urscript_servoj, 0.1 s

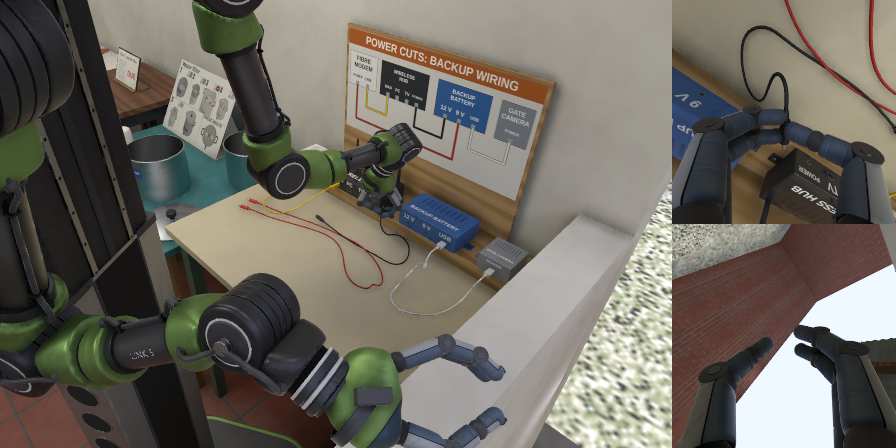R joints 1 -19 141 -16 -57 -52, 532 -201 458, 93 35 -8, -26 81 53, 22, tips 0 -20 146, 12 19 147, -12 19 147. L joints 51 6 83 -26 -106 -54, 313 560 89, 16 5 -99, -99 1 -16, 0, tips 0 9 124, 12 -7 129, -12 -9 130. Torso joints 830. Base. Camera 458 -499 865, -20 77 -61, 96 27 2
servoj([0.0155, -0.3356, 2.4585, -0.2841, -0.9905, -0.9110]) # right
rq_move(210) # right
set_thumb([0.000, -0.020, 0.146]) # right
set_index([0.012, 0.019, 0.147]) # right
set_middle([-0.012, 0.019, 0.147]) # right
servoj([0.8887, 0.1087, 1.4490, -0.4565, -1.8484, -0.9384]) # left
rq_move(254) # left
set_thumb([0.000, 0.009, 0.124]) # left
set_index([0.012, -0.007, 0.129]) # left
set_middle([-0.012, -0.009, 0.130]) # left
set_torso([0.830])
set_base([0.000, 0.000, 0.0000])

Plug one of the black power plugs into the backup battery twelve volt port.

set_thumb([0.000, -0.021, 0.146]) # right
set_index([0.012, 0.018, 0.146]) # right
set_middle([-0.012, 0.018, 0.147]) # right
servoj([0.8075, 0.1177, 1.3947, -0.5527, -1.7707, -1.1667]) # left
rq_move(255) # left
set_thumb([0.000, -0.009, 0.110]) # left
set_index([0.012, 0.011, 0.117]) # left
set_middle([-0.012, 0.010, 0.116]) # left
set_base([0.000, 0.000, -0.0005])
